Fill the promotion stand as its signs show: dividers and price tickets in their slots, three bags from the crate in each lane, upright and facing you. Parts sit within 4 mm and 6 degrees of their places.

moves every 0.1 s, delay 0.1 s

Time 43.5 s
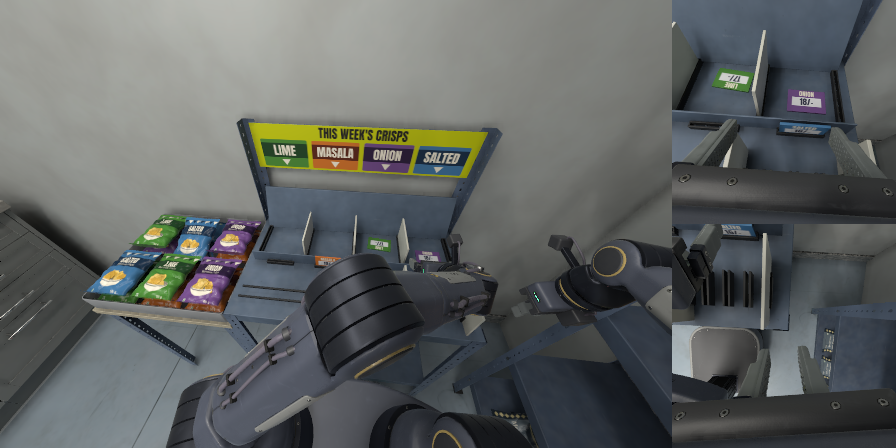C545 R598624304503598520600495508029e575544220 L564639345508568573599501488102e500555274

R448512542505456487540 L432493489492500501500
R448511542504456487540 L433494489492499501500
R448511541504456486530 L433494490492499501500
R447511542504456485500 L432494490492499501500
R447511542503458484500 L432494489492499501500
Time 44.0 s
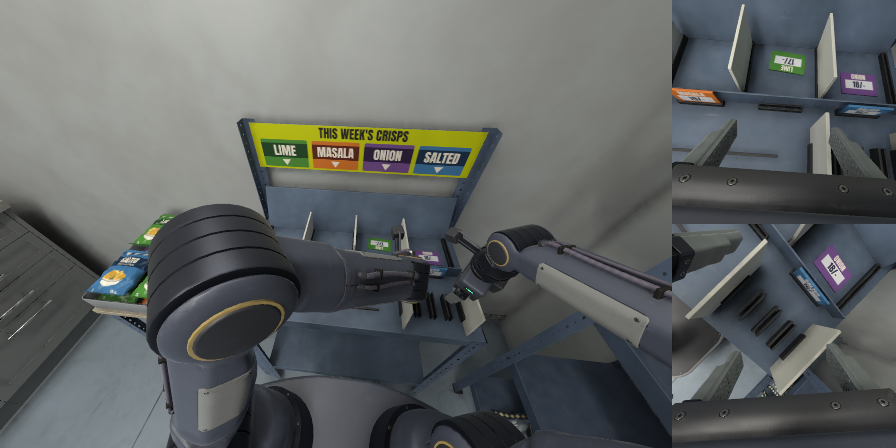C545 R572631325507595530563472573099e578541238 L530635340507578563599500488102e472541273

R447511542503458482500 L431494489492499501500
R448511542503458481500 L432493489492499501500
R452512542503458481500 L433493489492500501500
R456515545503458481500 L432493488492500501500
R469518548502459480500 L433494489492499501500
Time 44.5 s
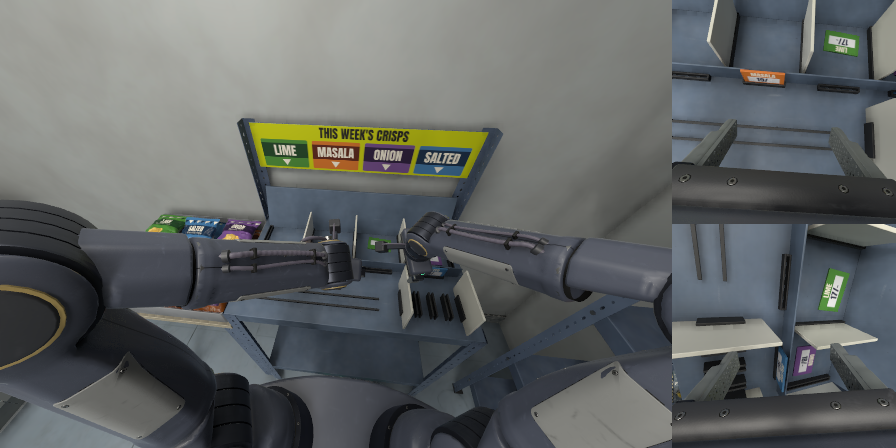C545 R546637348510591541484461591100e570541266 L495632335506586551599500488102e438537268

R484523553502459478500 L432493489492499502500
R497527557502460476500 L432493489492499502500
R504529559502461476500 L433493489492499502500
R508531556502464478500 L432493488492499502500
R508533547502470481500 L432493489492500501500
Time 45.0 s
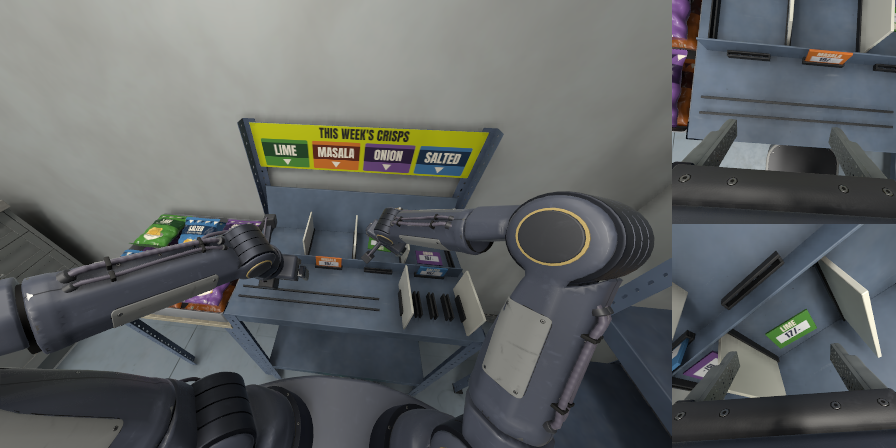C545 R538650375512586550417481552100e561551292 L461628330505592539599500488102e411545252

R507531533502479486500 L433493488492500501500e476521470
R505526518502488492500 L432492488492499502500e481519474
R504517508501495497500 L433492489492499502500e488515480
R503507502e494504504 L434492489492499502500e494510485
Re495500501 L441493490493499502500e497506490
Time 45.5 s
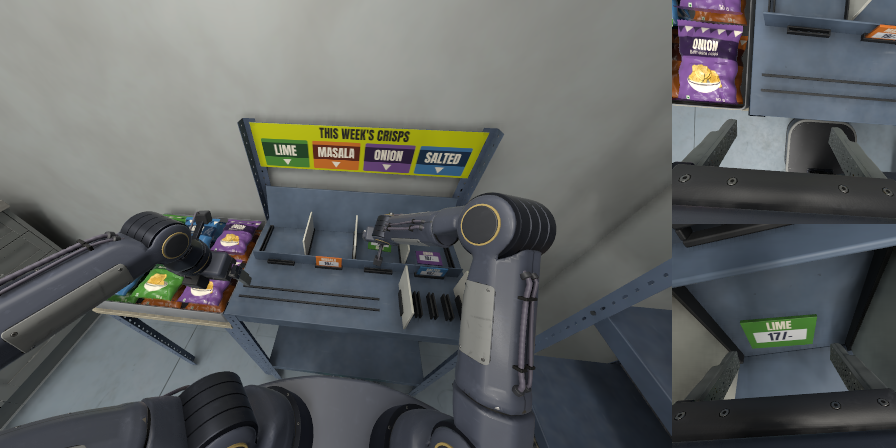C545 R540664390512582556402500521100e558563306 L427625324504597526599499488102e398556236

L451494491494499502500e499502495
L469496494
R501500499 L486497497
hold
L500499499499500501500
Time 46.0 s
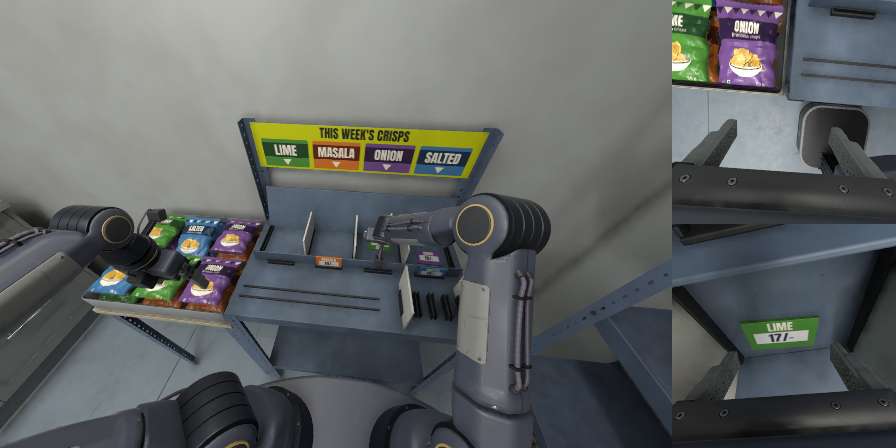C545 R541665391512582556402500521100e557563306 L406623321503598518599499488102e397558233

R501499499
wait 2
L501499499
R502499499 L502499499
R503499499 L503499499
hold
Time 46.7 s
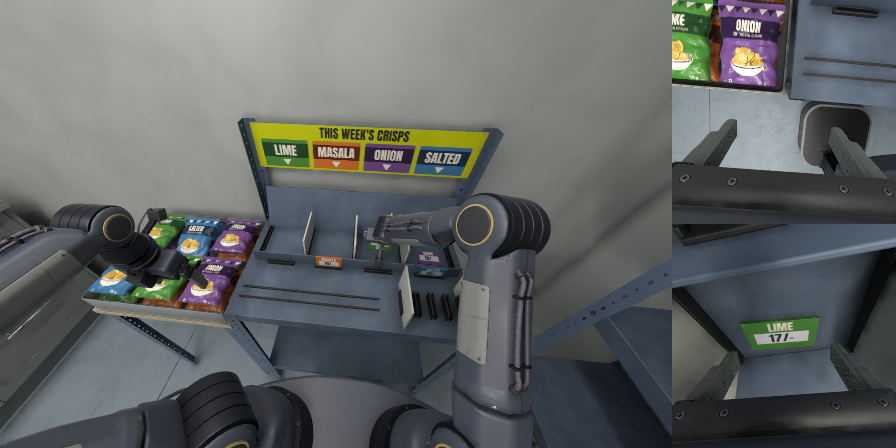C545 R541665391512582556402500521100e557562306 L406623321502599517599500488102e397558233

hold
hold
R500505499
R500510499
R501514500
R501515500501500500500
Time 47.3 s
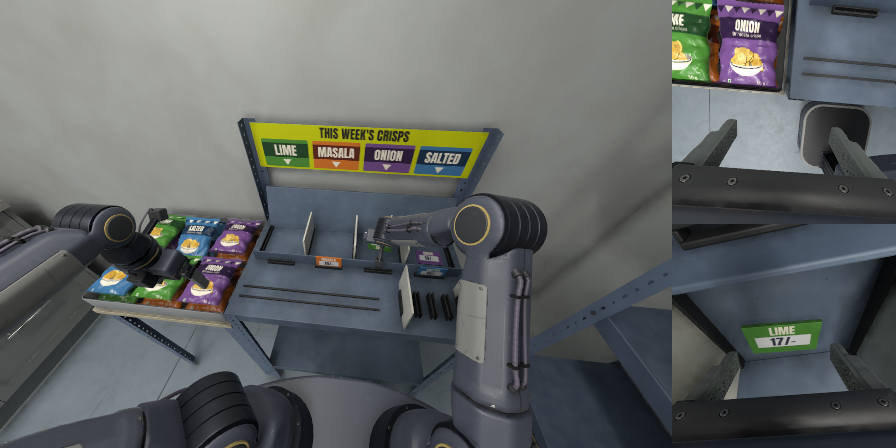C545 R541667391512582556402500521100e556563307 L406623321502599517599500488102e397558234

R501513499
R500508499500500500472
R501504499
R501501499
hold
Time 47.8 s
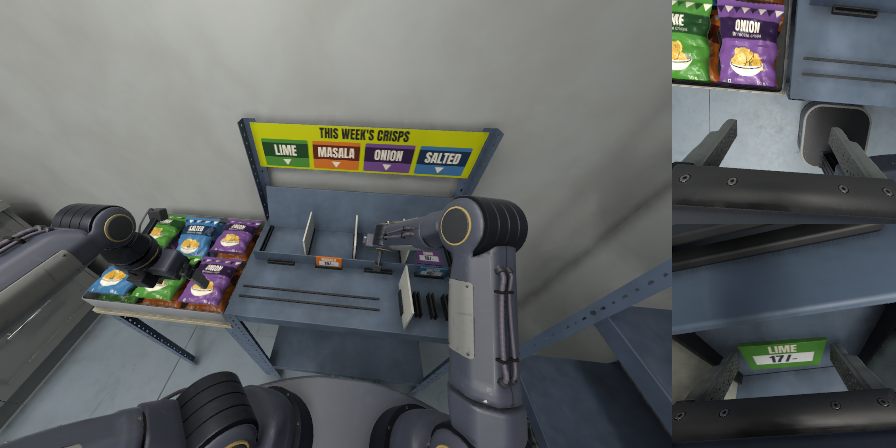C545 R541673391512582556402500521100e553566310 L406623321502599517599500488102e397558233

hold
hold
R501499499
R501492497501501501500
R500483493501504503500
R498472481503511508500
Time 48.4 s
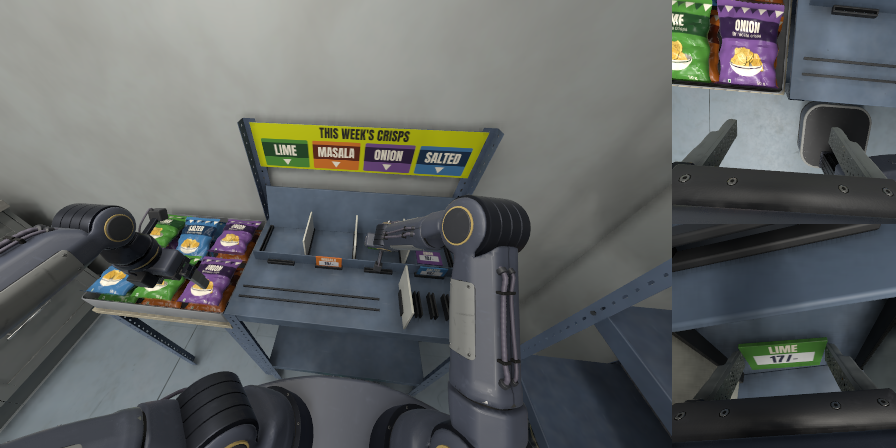C545 R541671390512582557402499522089e554565309 L406623321502599517599500488102e397558233

R497465469505518514500
R495460456507525519500e499463456
R495460449508530523500e502464450
R492461447509532525500e505468448
R487463450509533526500
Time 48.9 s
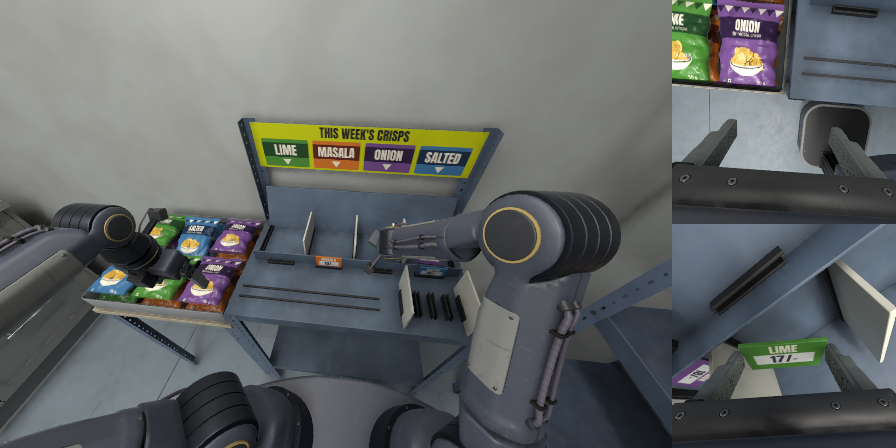C545 R538652371510578561424466556089e554549291 L406623321502599517599500488102e397558233

R474474465508532526500
R459483480508532528500
R444491494509531529500
R436496503509530528500
R429498507509530529500
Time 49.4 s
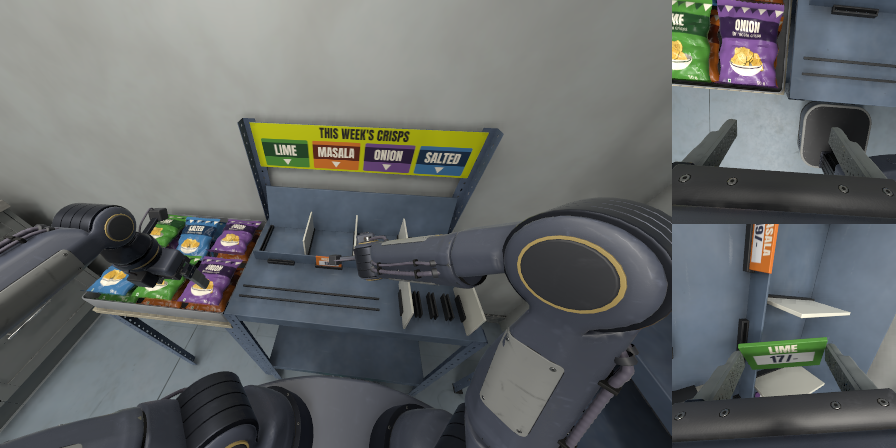C545 R518642359510573568489433573089e550542277 L406623321502599517599500488102e397558234

R431498507509529530500
R431498507509529531500
R432498507509528531500
R432499507509527532500 L501499499
R432499507509527533500
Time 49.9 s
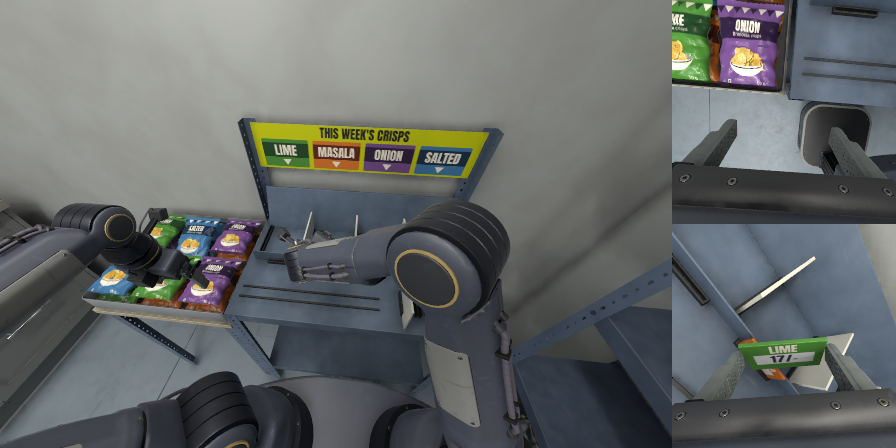C545 R482641364510567574560437549089e525549284 L407623321502599517599500488102e398558234

R433500507509526533500
R438503506509525532500
R450515505509524532500
R465528505508523530500
R484537506506517523500
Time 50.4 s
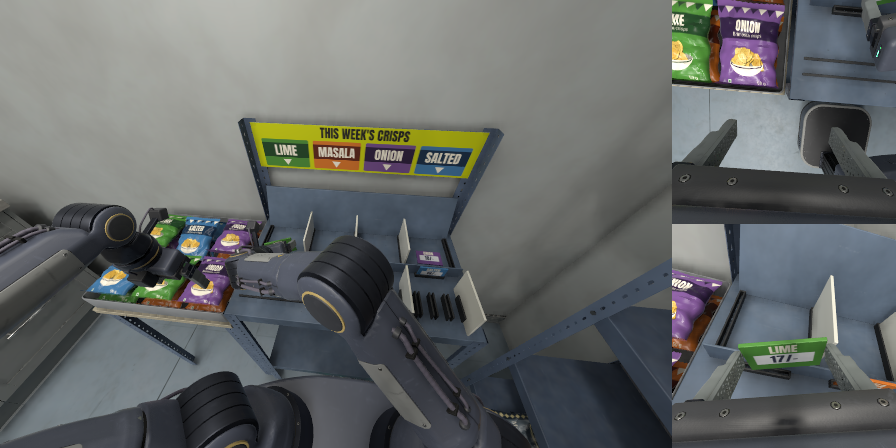C545 R451646368509560580598480504089e501564285 L407623321502599517599500488102e398558234

R495539506504511516500
R502530505502505508500
R502517502501502503500
R502507500
hold
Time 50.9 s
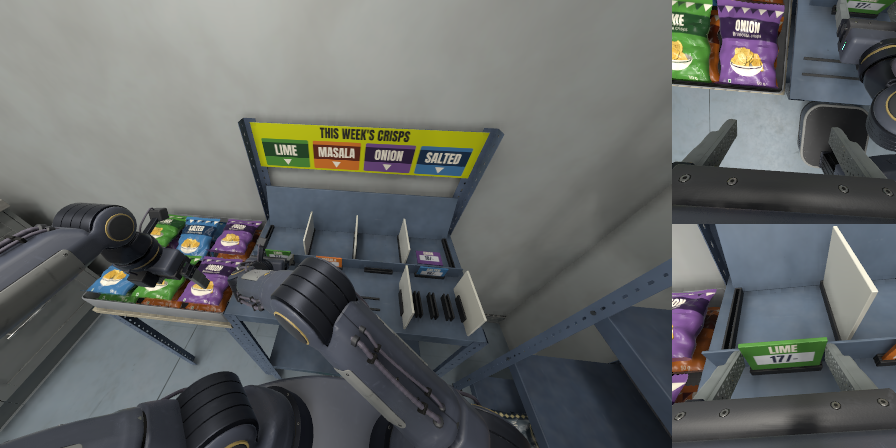C545 R448661370510557581599500488089e490576286 L407623321502599517599500488102e398558234

R501499499
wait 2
R501499501
R501500502501500500500
hold
R500500499
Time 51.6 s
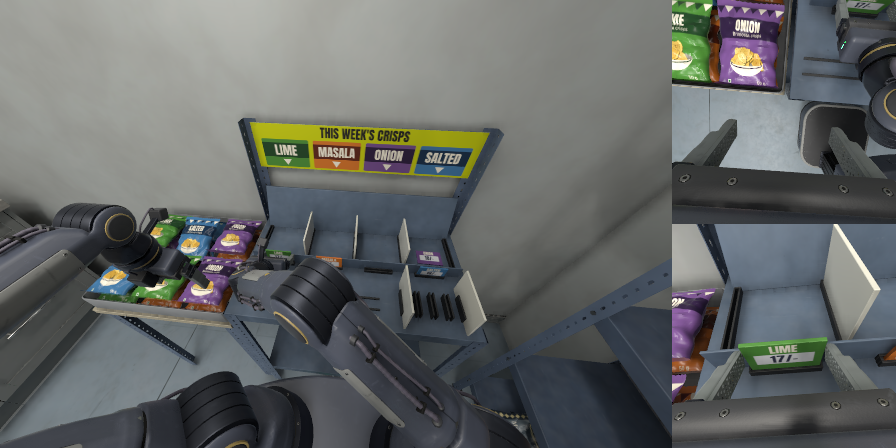C545 R448661371510557582599500488089e490577286 L407623321502599517599500488102e398558234

R501500499
hold
R501500499
R500500498
R500500498
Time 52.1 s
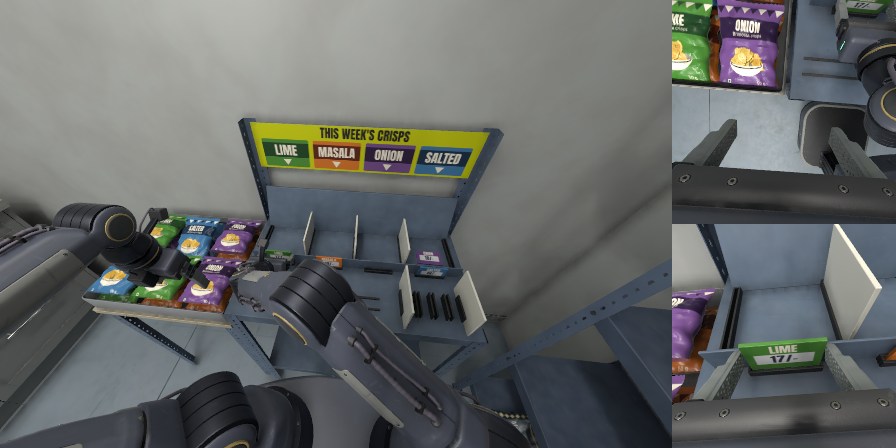C545 R448662371510557582599500488089e489577286 L407623321502599517599500488102e398558234

R501501499
R501503499
R501505499
R501505499
R501504499
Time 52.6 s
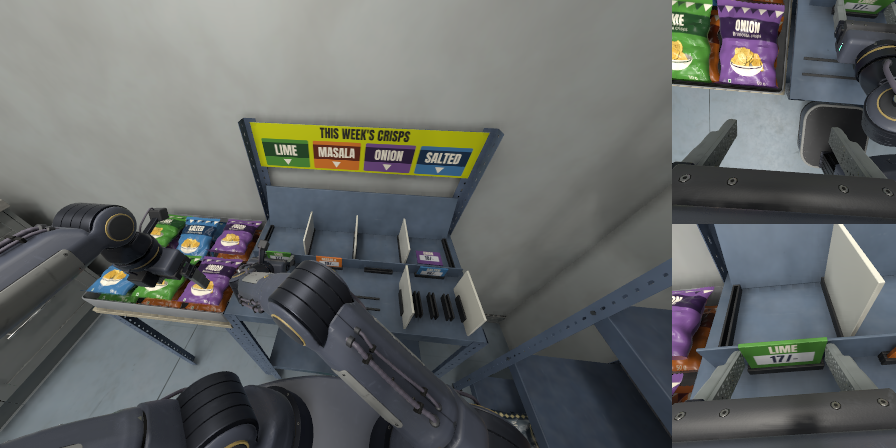C545 R448663371510557582599500488089e489578286 L407623321502599517599500488102e398558234

hold
R501500499
hold
hold
R501499499500500500513
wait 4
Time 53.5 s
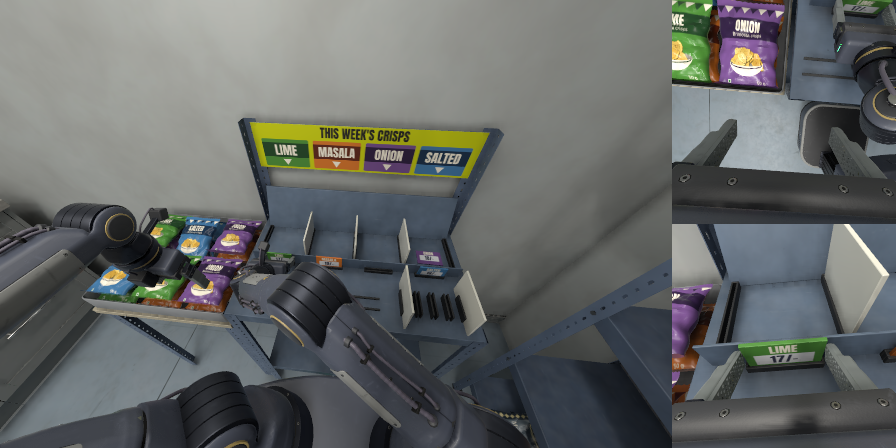C545 R448665371510557582599500488089e488579286 L407623321502599517599500488102e398558234

hold
R500496496
R500489491
R503482485
R511477479498500500500
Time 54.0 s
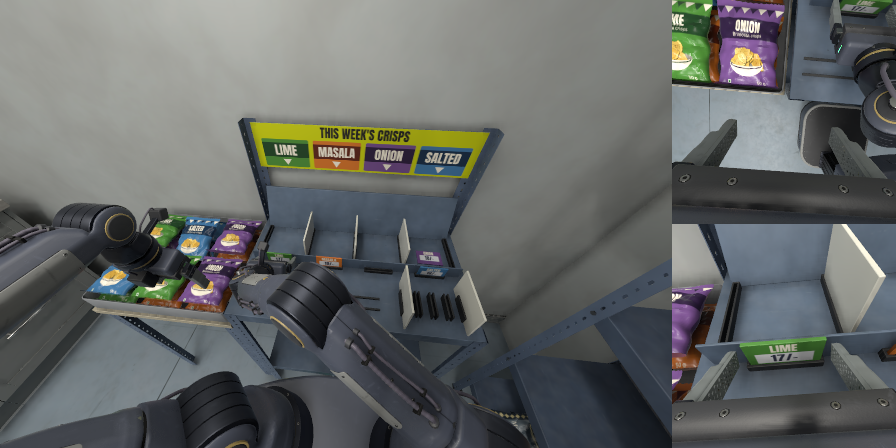C545 R448663369510557582599500488102e489578285 L407623321502599517599500488102e398558234

R525475477496500501500 L509500499501500500460
R540476477493500501500 L522501499501500500460
R552478477491500501500 L539502500500500500460
R558480478490501501500e552459497 L554503501500500500460e506491514
R561481479490501501500 L563505502501500500460e508488520
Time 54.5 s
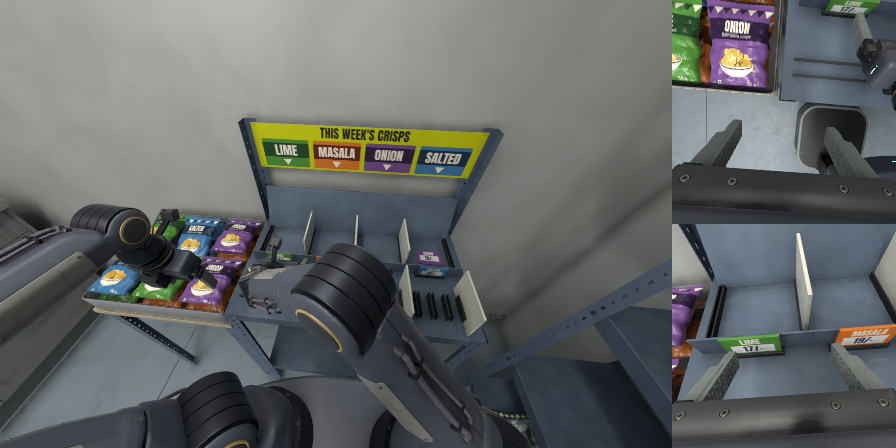C545 R463651358508564577599500489102e502559279 L415623321502598517599500488084e399556235

R563483478490500501500 L567506502501500500460e512485525
R564486477489500501500 L568506501
R563489478489501501500 L568505501
R563490478489501501500 L568505501
R563491477490500500500 L568505501501500499500
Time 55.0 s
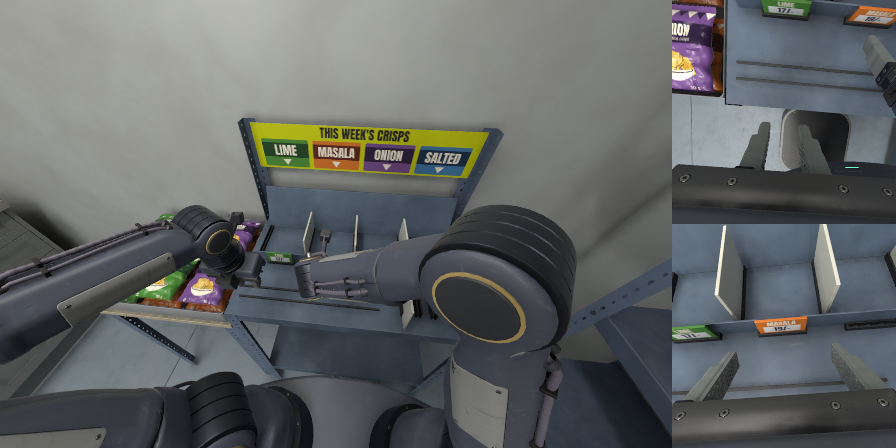C545 R494643347507577564599500489102e533543274 L449627322501598518599501489030e407547249

R564491477490500500500 L568505502
R565491476489501501500 L569505502
R564491477489501501500 L569505502
R564490477489500501500 L570505502501500499500
R563490477490500501500 L568505502e557494521
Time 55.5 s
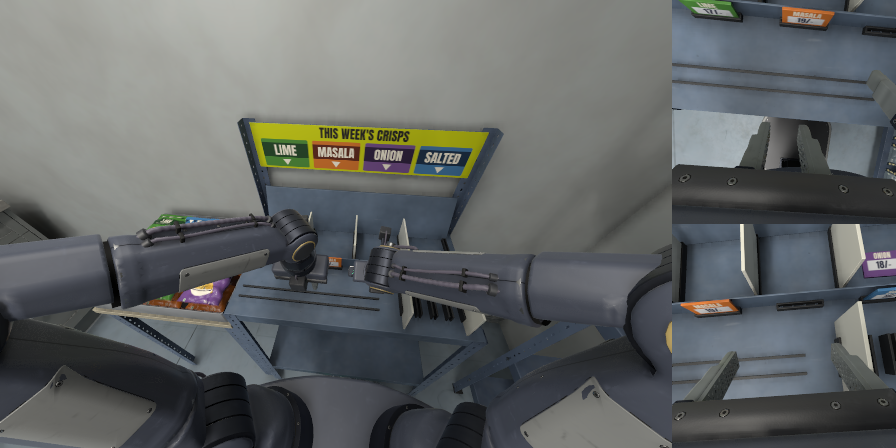C545 R526639335505587549599500488102e564538261 L483630323501598519599501489030e429539266

R562489477490500501500 L568505502501501499500
R562489476489500500500 L567505502
R563487477489501500500 L569506502501500499500
R562487477489501501500 L568505502501500499500
R560486478490500501500 L567505502
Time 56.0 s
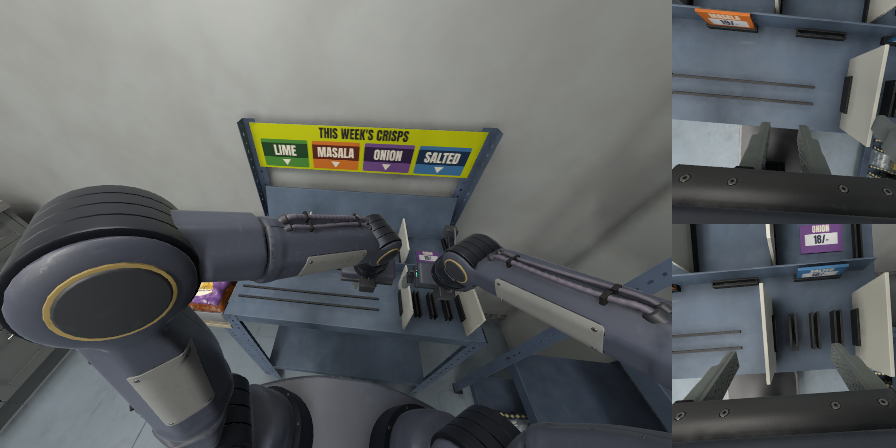C545 R555634324503594533599500489102e579542238 L515633324501598519599501489030e459539275

R553487480491500500500 L560508502
R543490484492500500500 L551514501501500499500
R528493489 L536517501
R512496495498501499500 L518518501
L506514500
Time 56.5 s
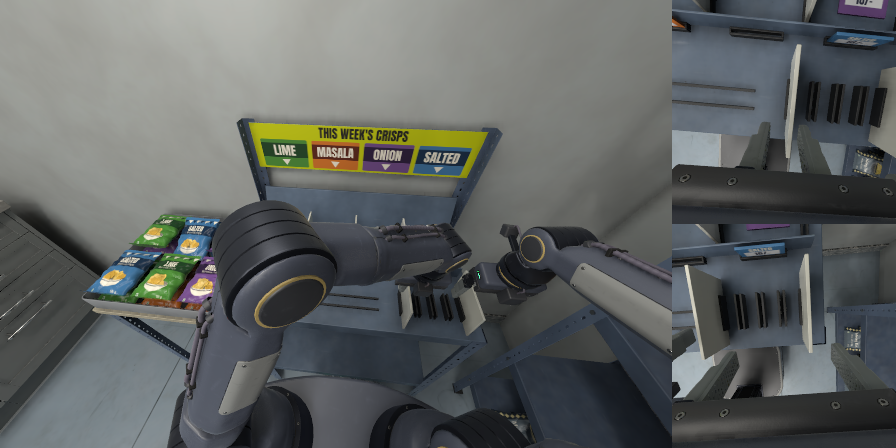C545 R583628314501598518599501489102e579543229 L547640325501598520599501489030e483547280

L500507500
hold
hold
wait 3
R497499500 L498499499
L497499499
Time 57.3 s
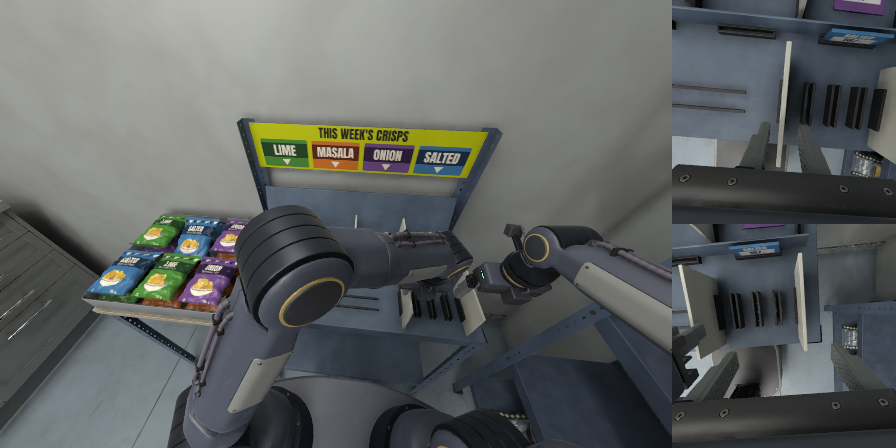C545 R584628313502598518599500488102e580543229 L549644325502598520599500489030e486549281

hold
hold
hold
L499506500
L499514500
L498522500
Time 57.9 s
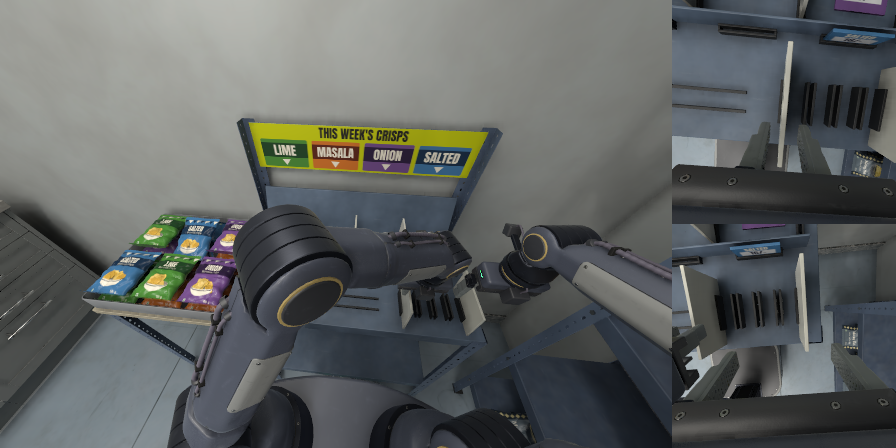C545 R583628314502598518599500488102e580543230 L548644325502598520599500489030e486549281

L498525499
L499523499
L499519499500500500470
L499509499
hold
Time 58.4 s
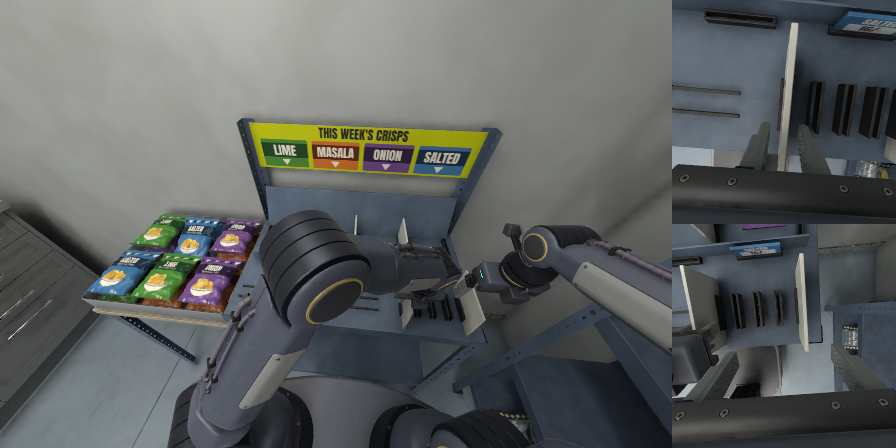C545 R583628313502598518599500488102e580543230 L548656325502598520599500489030e491552283

L499499499
hold
hold
R499500501500500500462 L499497499
R499505511498500500500 L499488499
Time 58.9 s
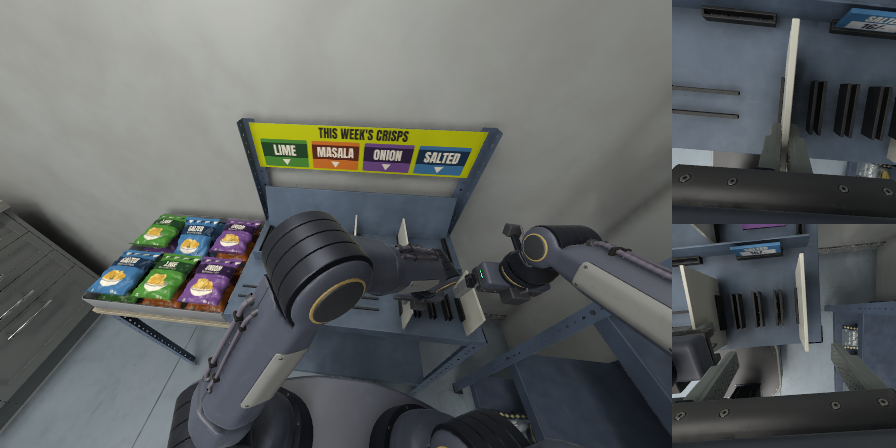C545 R583628313502598518599500488102e580543230 L548657325502598520599500489006e491552283

R499512524496500500500 L498475500
R498518539493500501500 L494463503
R498521550492500501500 L488455507
R499522556492500501500 L474456514
R499521559492500501500e481515583 L461460520
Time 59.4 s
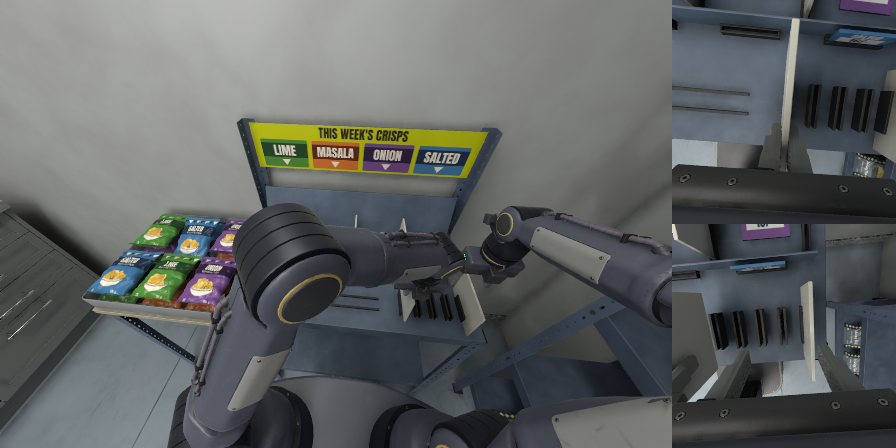C545 R583635329501600508599500488067e575540254 L546643326502598520599500489006e484548281

R499521560491500501500 L450464526
R498521559491500500500 L445468529
R499526556491501501500 L442473531
R499531552492501501500 L442480532
R500535543493500501500 L440488533
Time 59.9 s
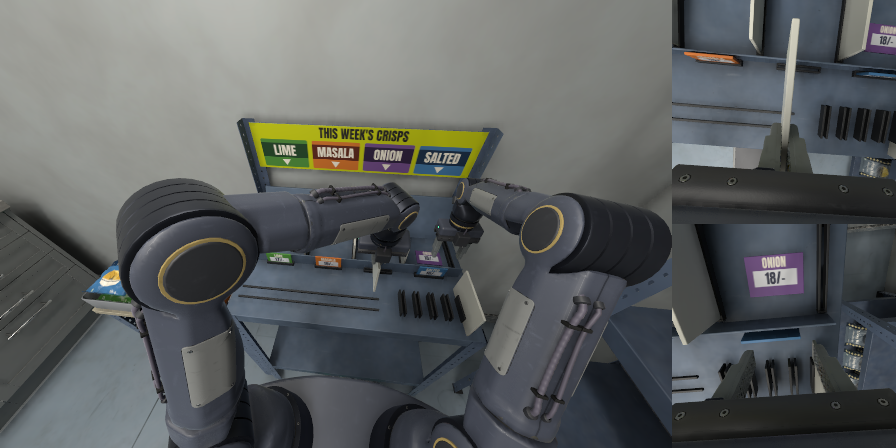C545 R584647359499600491599500488064e568555295 L522625340503598520599500489006e463541282

R499537533495500500500 L439494533
R499531518 L438498533
R500523507499500500500 L439499533
R500512502 L437499534501500500500
L438499534
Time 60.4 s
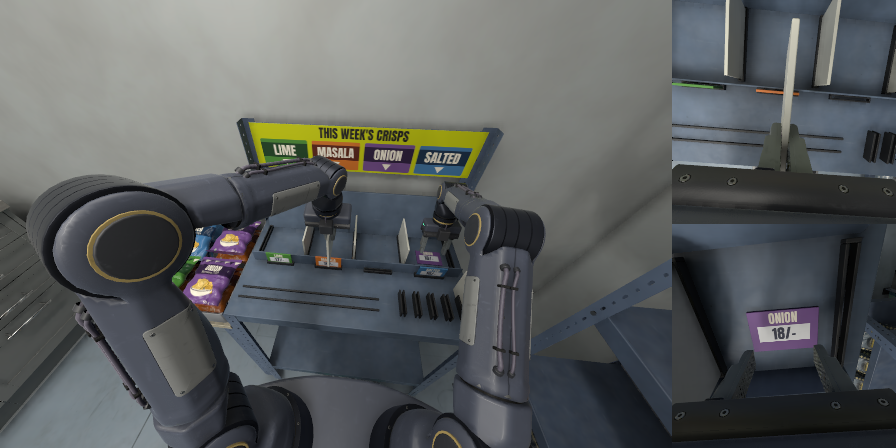C545 R584664374498598483599500488064e567575314 L490623358502598520599500489006e447540284

R500499499 L437500535
L438502534
L440510533
L441518532
L445525530
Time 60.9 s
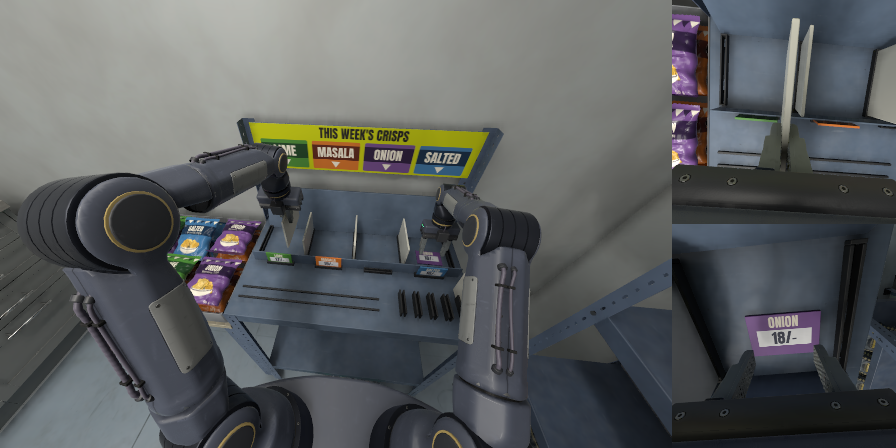C545 R584665374498598483599500488064e568576314 L461623375502598520599500489006e439544292

L446530529
L450533526
L457535521
L472534511
L484532503
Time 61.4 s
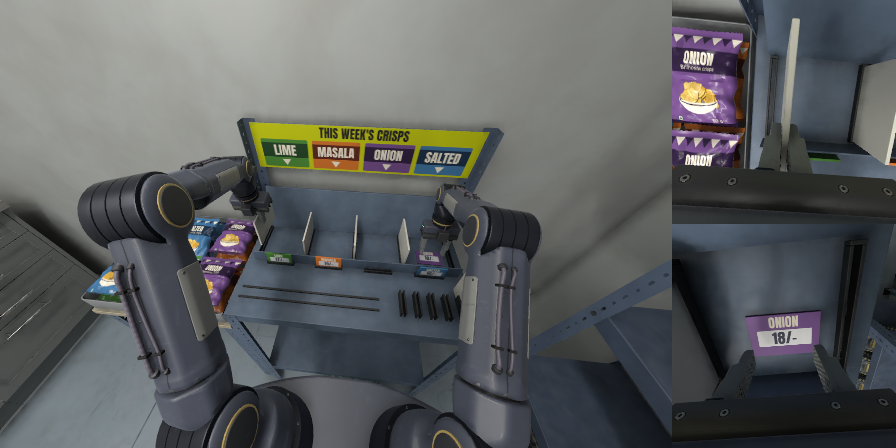C545 R584665374498598483599500488064e568576314 L432640391503598520599500489006e433554306

L494525497
L499516496
L501506497
hold
L500499499
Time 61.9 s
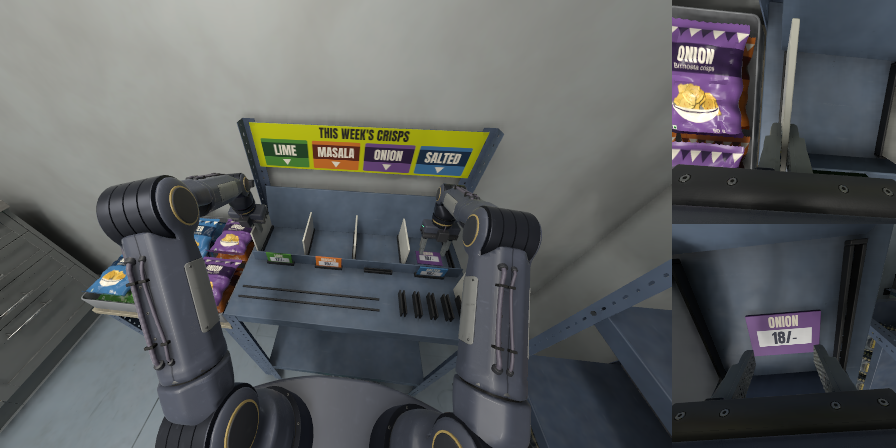C545 R584665374498598483599500488064e568576314 L428652392502598521599500489006e431558310

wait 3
L501498499
R501499499
hold
L501499499
hold
hold
L500500498
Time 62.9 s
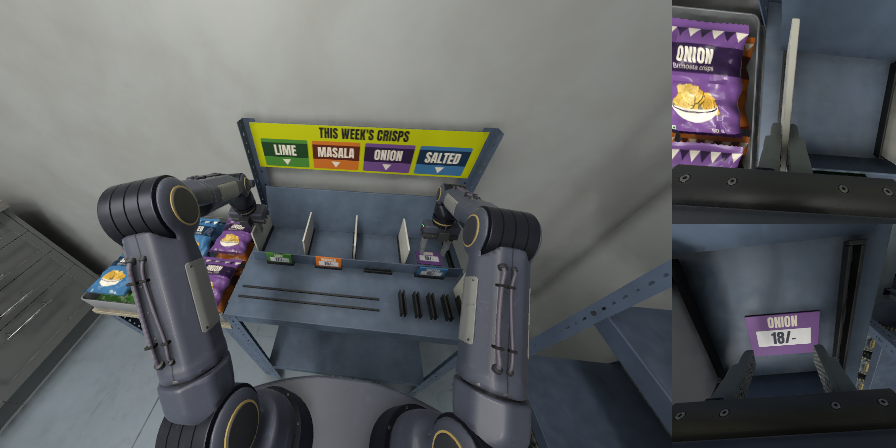C545 R584665374498598483599500488064e568576314 L428652392502598521599500489006e431558310

L500501498
L500502499
L500502499500501500500
hold
L501499499
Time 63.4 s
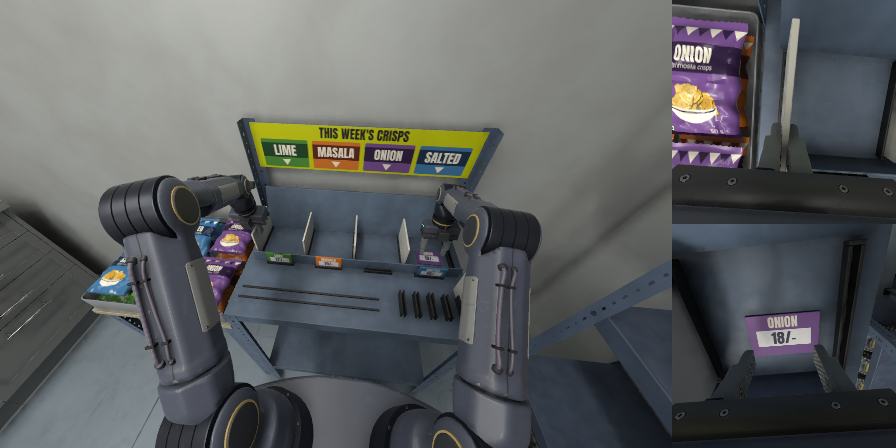C545 R584665374498598483599500488064e568576314 L428653392502598521599500488006e431558310

L501500499
L500500499
hold
L500501499
L500503499
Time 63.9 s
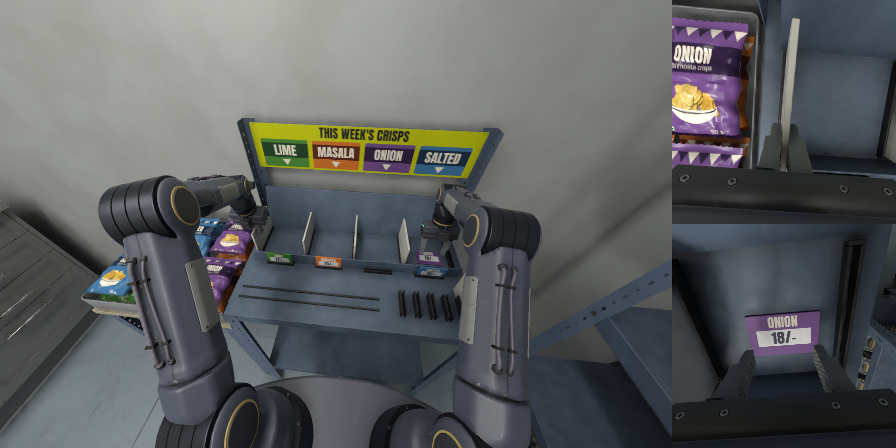C545 R584665374498598483599500488064e568576314 L428653392502598521599500488006e431558311

L501504499
L501504499
L501505498
L500505498
L500503499
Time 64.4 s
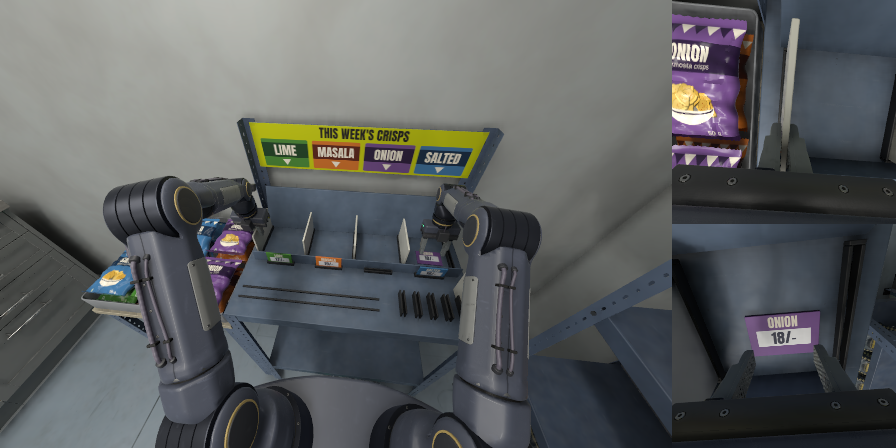C545 R584665374498598483599500488064e568576314 L428656392502598521599500488006e431559312

hold
hold
L501500499500500500524
hold
hold
hold
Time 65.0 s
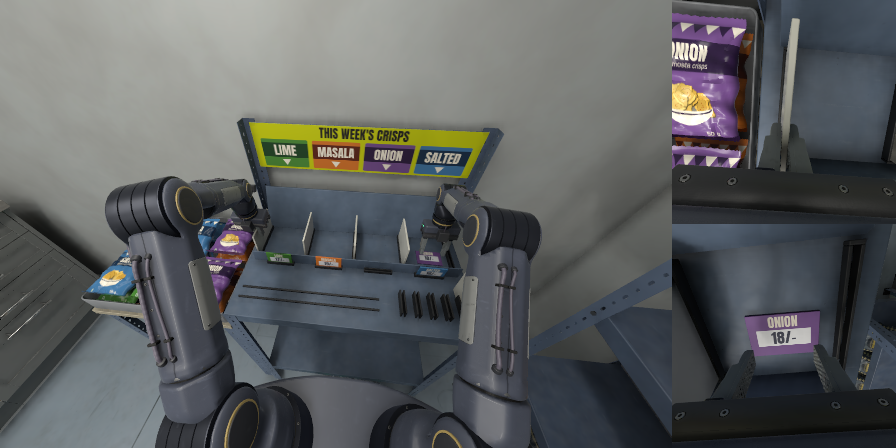C545 R584665374498598483599500488064e568576314 L428657392502598520599500488006e431559312

hold
hold
R500500498 L500497499
R501505498 L500487499
R501511499 L500474498
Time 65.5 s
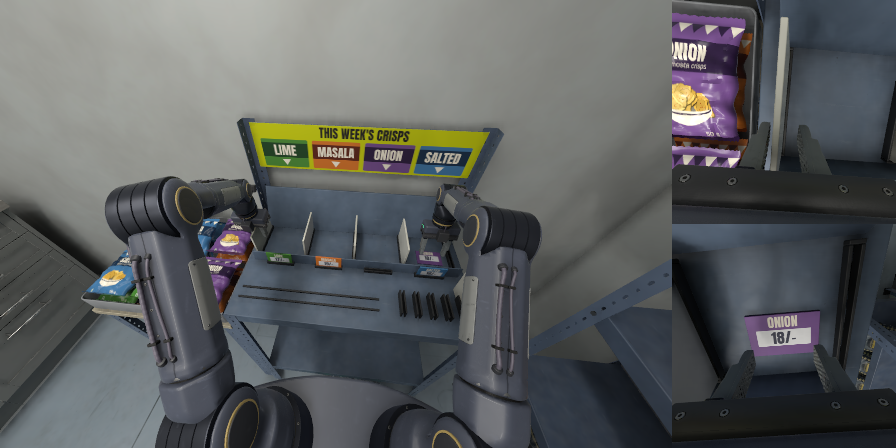C545 R584665374498598483599500488064e568576314 L428656392502598520599500488030e431559312

R501515499 L502463494
R500516498 L505458487
R500513498 L512464473
R500509498 L517475460499500500500
R500504494 L522485450
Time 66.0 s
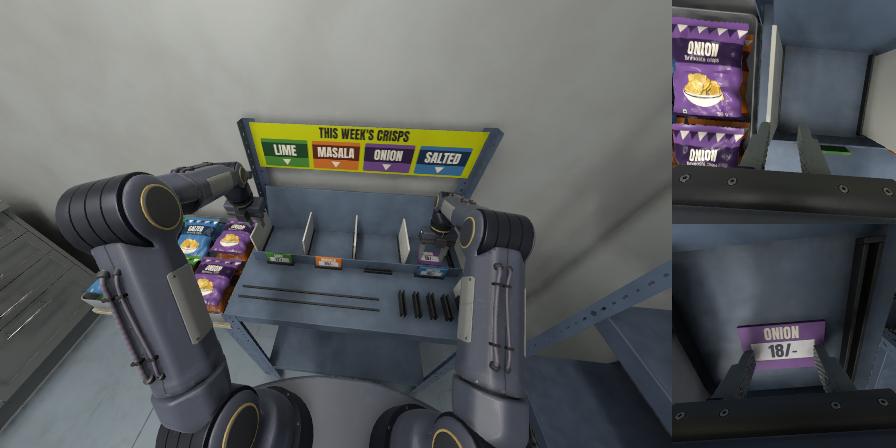C545 R584673374498598482599500488064e568579316 L431639384502598521599500488030e431551302

R499503489 L524490445499500500500
R499503486500499500500 L525492444498500500500
R499502485 L525492443
R499499489499499500500 L525492444
R500494495497499501536 L524493446499500500500
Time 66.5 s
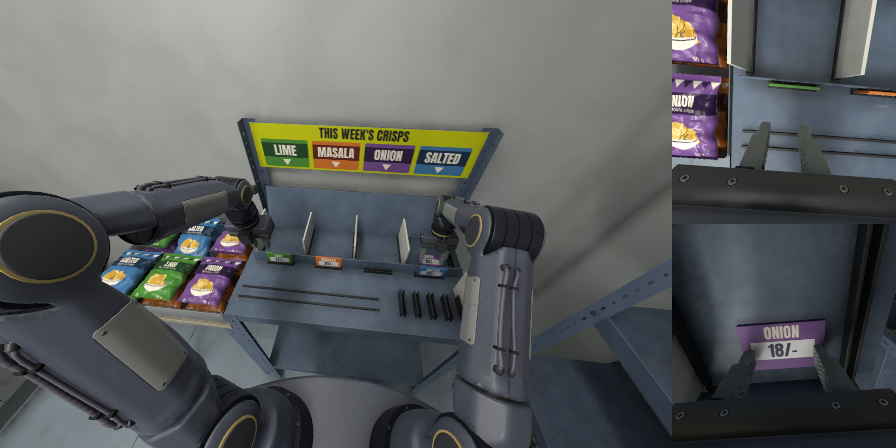C545 R584673369498599483599500489064e569575314 L443634356502598519599500488030e429541279

R501488503491500501500 L521493453498500500500
R501485509485500501500 L515495465
R500487511483500502500 L508497481
R501489509483500502500 L503499492
R501492504488500501500
